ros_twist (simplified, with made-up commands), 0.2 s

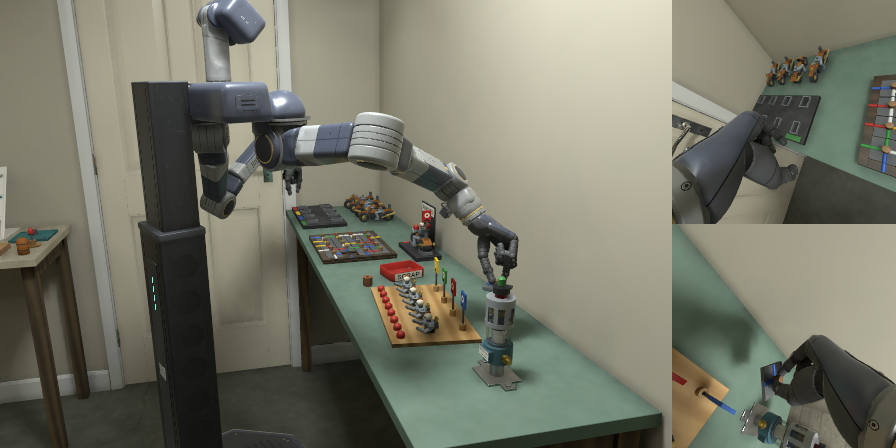R 411 -555 143, -32 -37 -87, 86 -50 -11, 3, tips 15 33 125, 16 58 126, 7 44 68, -10 41 61, -21 40 55. L 503 467 173, 0 0 -100, -91 -42 0, 20, tips 15 -22 125, 15 -72 126, 6 -44 74, -10 -40 66, -21 -40 59. Base. Camera -519 -1276 566, 55 79 -25, 82 -58 -2

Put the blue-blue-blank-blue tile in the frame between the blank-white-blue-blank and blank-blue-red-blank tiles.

right_twist: {linear: {x: 0.031, y: 0.242, z: 0.048}, angular: {x: 0.03, y: -0.03, z: 0.84}}
right_gripper: {position: 0.000}
right_thumb: {thumb_x: 0.000, thumb_y: 0.005, thumb_z: -0.005}
right_index: {index_x: 0.000, index_y: -0.010, index_z: -0.005}
right_middle: {middle_x: 0.000, middle_y: 0.000, middle_z: -0.006}
right_ring: {ring_x: 0.000, ring_y: 0.004, ring_z: -0.009}
right_little: {little_x: 0.000, little_y: 0.005, little_z: -0.006}
left_twist: {linear: {x: 0.000, y: 0.002, z: -0.001}, angular: {x: 0.00, y: 0.00, z: 0.00}}
left_gripper: {position: 0.020}
left_thumb: {thumb_x: 0.000, thumb_y: 0.000, thumb_z: 0.000}
left_index: {index_x: 0.000, index_y: 0.000, index_z: 0.000}
left_middle: {middle_x: 0.000, middle_y: 0.000, middle_z: 0.000}
left_ring: {ring_x: 0.000, ring_y: 0.000, ring_z: 0.000}
left_little: {little_x: 0.000, little_y: 0.000, little_z: 0.000}
cmd_vel: {linear: {x: 0.000, y: 0.000}, angular: {z: 0.00}}
